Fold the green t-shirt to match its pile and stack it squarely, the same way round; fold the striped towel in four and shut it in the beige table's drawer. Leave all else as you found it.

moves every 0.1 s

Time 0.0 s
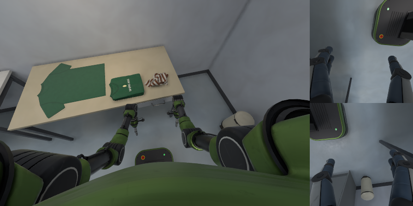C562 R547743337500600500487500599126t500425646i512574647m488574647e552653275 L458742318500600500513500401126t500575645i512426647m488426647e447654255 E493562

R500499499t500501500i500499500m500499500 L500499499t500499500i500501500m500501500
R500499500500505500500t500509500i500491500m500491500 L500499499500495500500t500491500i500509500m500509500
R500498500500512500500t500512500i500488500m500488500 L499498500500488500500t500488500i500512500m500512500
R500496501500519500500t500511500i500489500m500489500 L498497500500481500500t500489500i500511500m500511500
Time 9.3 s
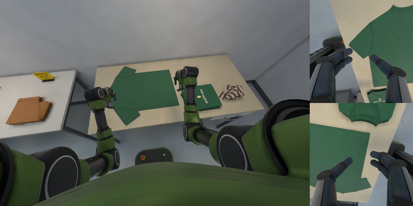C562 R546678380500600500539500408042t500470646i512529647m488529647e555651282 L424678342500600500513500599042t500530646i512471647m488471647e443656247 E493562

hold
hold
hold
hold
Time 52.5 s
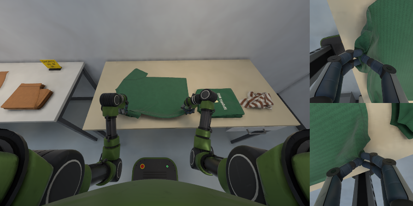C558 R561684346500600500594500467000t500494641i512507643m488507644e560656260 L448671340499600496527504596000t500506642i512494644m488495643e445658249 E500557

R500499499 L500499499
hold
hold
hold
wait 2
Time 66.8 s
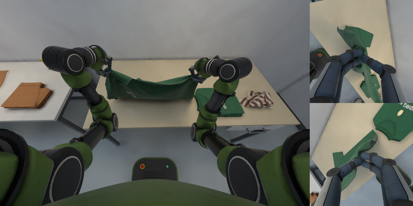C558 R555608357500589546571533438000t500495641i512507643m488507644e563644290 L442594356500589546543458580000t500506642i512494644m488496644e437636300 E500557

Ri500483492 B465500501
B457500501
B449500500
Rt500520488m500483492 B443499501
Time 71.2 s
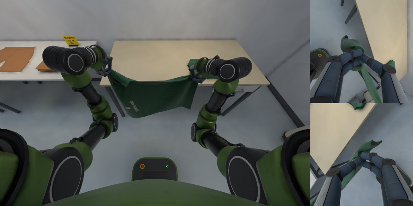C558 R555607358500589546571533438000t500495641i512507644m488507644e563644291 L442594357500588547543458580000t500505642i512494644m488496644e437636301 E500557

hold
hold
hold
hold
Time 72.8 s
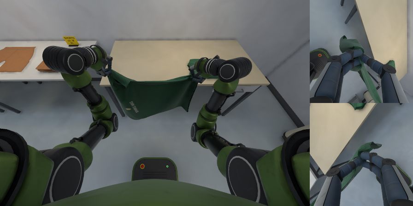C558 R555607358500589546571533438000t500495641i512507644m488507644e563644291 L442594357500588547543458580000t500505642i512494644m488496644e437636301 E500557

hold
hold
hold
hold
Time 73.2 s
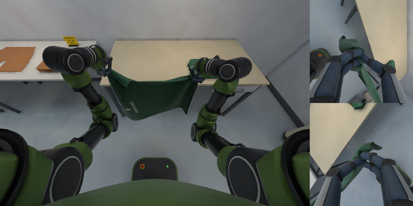C558 R555607358500589546571533438000t500495641i512507644m488507644e563644291 L442594357500588547543458580000t500505642i512494644m488496644e437636301 E500557

hold
hold
hold
hold
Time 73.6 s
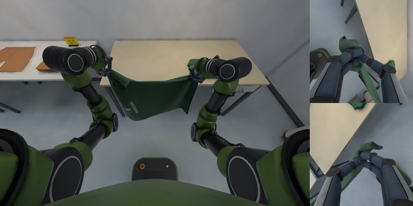C558 R555607358500589546571533438000t500495641i512507644m488507644e563644291 L442594357500588547543458580000t500505642i512494644m488496644e437636301 E500557

hold
hold
hold
hold
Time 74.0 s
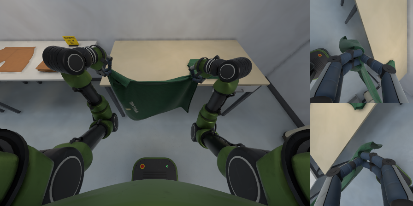C558 R555607358500589546571533438000t500495641i512507644m488507644e563644291 L442594357500588547543458580000t500505642i512494644m488496644e437636301 E500557

hold
hold
hold
hold
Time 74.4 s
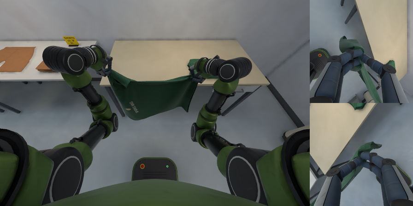C558 R555607358500589546571533438000t500495641i512507644m488507644e563644291 L442594357500588547543458580000t500505642i512494644m488496644e437636301 E500557

hold
hold
hold
hold
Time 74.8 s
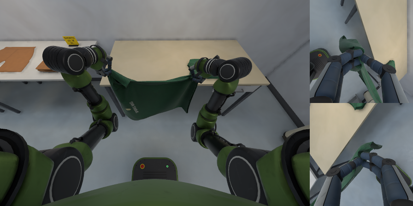C558 R555607358500589546571533438000t500495641i512507644m488507644e563644291 L442594357500588547543458580000t500505642i512494644m488496644e437636301 E500557

hold
hold
hold
hold
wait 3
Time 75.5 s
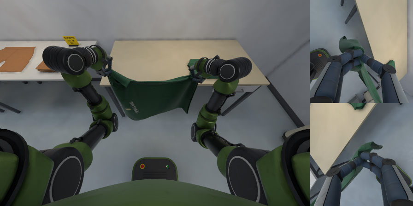C558 R555607358500589546571533438000t500495641i512507644m488507644e563644291 L442594357500588547543458580000t500505642i512494644m488496644e437636301 E500557

hold
hold
hold
hold
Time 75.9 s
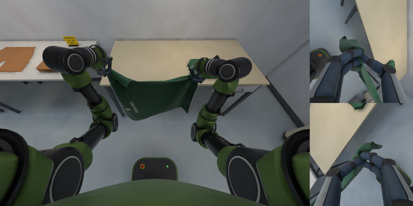C558 R555607358500589546571533438000t500495641i512507644m488507644e563644291 L442594357500588547543458580000t500505642i512494644m488496644e437636301 E500557

hold
R499506501498500500500 L499507503498500500500
R498513504497501500500 L498514507497501500500
R496521507494501499500 L496523511494500500500
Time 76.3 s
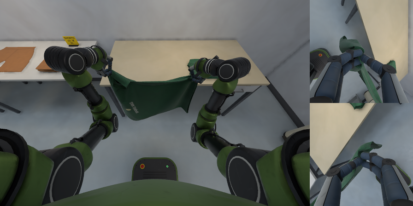C558 R554609359500589545571532437000t500495641i512507644m488507644e563644290 L442596358500589545543459581000t500505642i512494644m488496644e437637300 E500557

R496525509493500499500 L496526514493499499500
R495528510491499499500 L495530516492498499500
R495530511490498500500 L495533517492498499500
R495533512489498500500 L495537519491498499500
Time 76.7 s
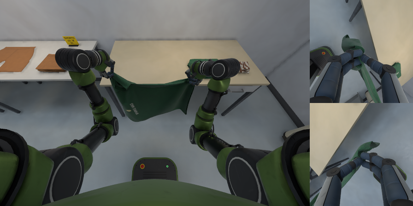C558 R553618362500593536572525435000t500495641i512507644m488507644e561646288 L441605363500593537542466584000t500506642i512494644m488496644e438640297 E500557

R495536513488498500500 L495540519490498499500
R494539513488498499500 L494542521489497499500
R494541513487498499500 L493545522489497500500
R493543513487497499500 L493547522488497500500
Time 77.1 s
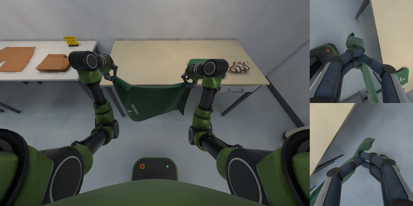C558 R551631366500597522573515434000t500495641i512507644m488507644e560646288 L439619370500597525539477589000t500506642i512494644m488496644e438642293 E500557

R493545513487496500500 L493549523488497500500
R493546513486496500500 L493551523487497500500
R494547513486495500500 L493553523487497500500
R494547512486495500500 L494553522487497500500
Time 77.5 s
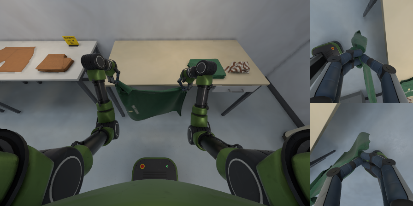C558 R549647371500600506576504435000t500495641i512507644m488507644e559645288 L436637377500599510536491593000t500506642i512494644m488496644e438642293 E500557

R494547512486495500500 L494553522487496500500
R494546512487495500500m500483491 L494552521487497500500
R495544512487495500500 L494551520488497500500
R495542511487496501500 L495549519488497500500
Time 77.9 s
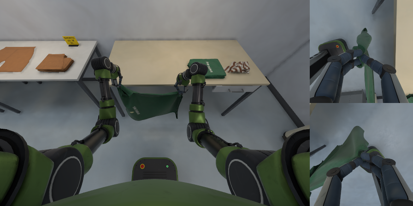C558 R547663375500599489580494440000t500495641i512507644m488507644e558643292 L434655384500600494532505595000t500506642i512494644m488496644e438640296 E500557

R496539511488496501500 L496547518489497500500
R496537511489497501500 L497544517489498501500
R497534511490497501500 L497542516490499501500
R498531510490498501500 L498538515491499501500
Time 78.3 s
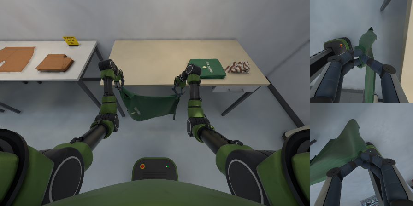C558 R545675378500597476582486445000t500495641i512507644m488507644e558639298 L433670390500598480530519594000t500506642i512494644m488496643e438636302 E500557

R498529509490498501500 L498536514492499500500
R498526508491498501500 L498532513493499500500
R498524508492498501500 L498530511493499500500
R499521507494498500500 L498526509494499501500
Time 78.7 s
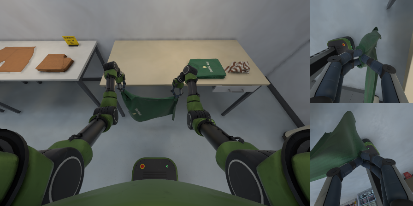C558 R545685381499593464584481449000t500495641i512507644m488507644e558633305 L432682395500596471529528592000t500506642i512494644m488496643e437629309 E500557

R499518506495499500500 L499522507495499501500
R500511503497499500500 L500514505497500500500
L500507502
L500501500500500500500
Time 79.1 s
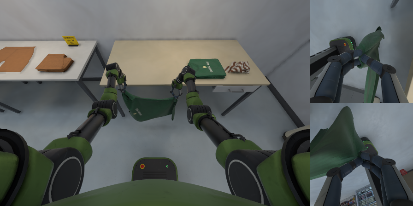C558 R544690383500591460585479451000t500495641i512507644m488507644e558628310 L432688397500594466528533590000t500506642i512494644m488496643e437623314 E500557

hold
hold
hold
hold
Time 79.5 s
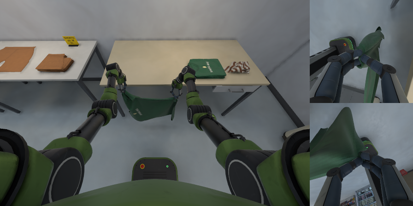C558 R545690383500592460585479451000t500495641i512507644m488507644e558628310 L432688397500594466528533590000t500506642i512494644m488496643e437623314 E500557

hold
L501498498
hold
hold
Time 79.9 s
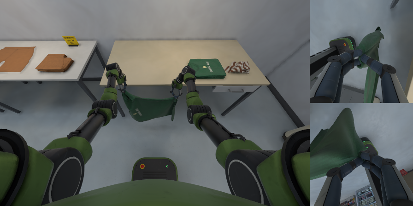C558 R545690383500592460585479451000t500495641i512507644m488507644e558628310 L432688397500594466528533590000t500506642i512494644m488496643e437623314 E500557

hold
hold
hold
L500498498
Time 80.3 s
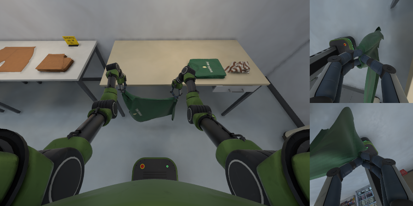C558 R545690383500592460585479451000t500495641i512507644m488507644e558628310 L432688397500594466528533590000t500506642i512494644m488496643e437623314 E500557

hold
hold
hold
hold
hold
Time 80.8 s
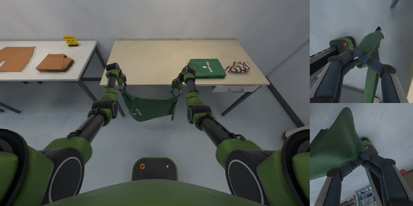C558 R545690383500592460585479451000t500495641i512507644m488507644e558628310 L432688397500594466528533590000t500506642i512494644m488496643e437623313 E500557

B501500500
B507503500
B517507500
B529512500
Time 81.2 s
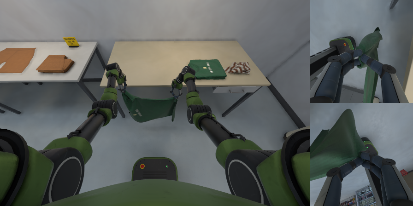C558 R544689384500592460585479451000t500495641i512507644m488507644e557628311 L432687398500594467528532591000t500506642i512494644m488496643e437623314 E500557

B538515500
B542518500
B541517500
R500498497500500500500 B536515500
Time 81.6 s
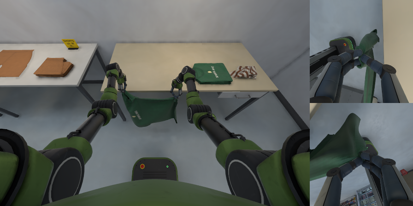C558 R545690382500591459585478451000t500495641i512507644m488507644e559628307 L432689396500594466528533590000t500506642i512494644m488496643e439623310 E500557

Lt500479487 B527511500
B514506500
B506501500
B506498500
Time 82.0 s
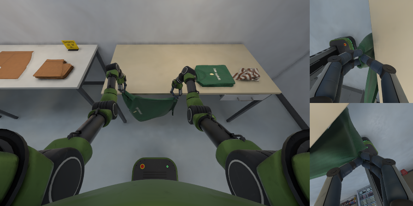C558 R545690382500592460585479451000t500495641i512507644m488507644e558629309 L432688396500594466528533590000t500506642i512494644m488496643e438624312 E500557

B514497500
B522496500
B530494500
B536493500
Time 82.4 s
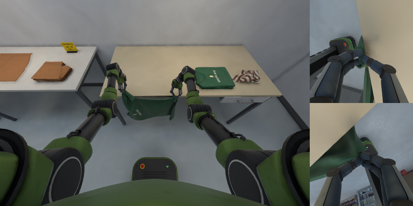C558 R545690384500592460585479451000t500495641i512507644m488507644e558628309 L432688398500594466528533590000t500506642i512494644m488496643e437623313 E500557

B541492500
B545492500
B548491500
B550490501
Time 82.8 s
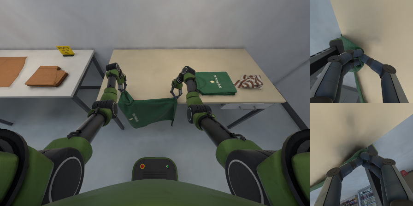C558 R545690383500592460585479451000t500495641i512507644m488507644e557628308 L432688397500594466528532590000t500506642i512494644m488496643e437623312 E500557

Rt500520488 B551489501
B552490500
B552490500
B549490500
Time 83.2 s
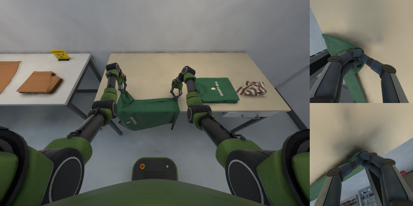C558 R544690383500591460585479451000t500495641i512507644m488507644e557628307 L432688397500594466528533590000t500506642i512494644m488496643e437623311 E500557

B546491500
B541492500
B536493500
B530494500
